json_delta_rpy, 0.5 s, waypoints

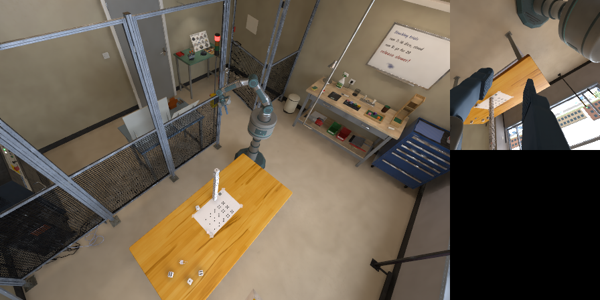R 229 -454 467, 34 45 -82, -16 89 42, 57. Base. Camera 1875 -253 1926, -61 -6 -79, -20 98 8

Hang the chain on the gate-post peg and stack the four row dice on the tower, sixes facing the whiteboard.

{"arm": {"position": {"x": 0.1, "y": -1.1, "z": -0.4}, "rotation": {"roll": 0.1, "pitch": 0.0, "yaw": 0.0}}, "base": {"forward": 13.1, "left": -131.8, "turn_left": 5.3}}
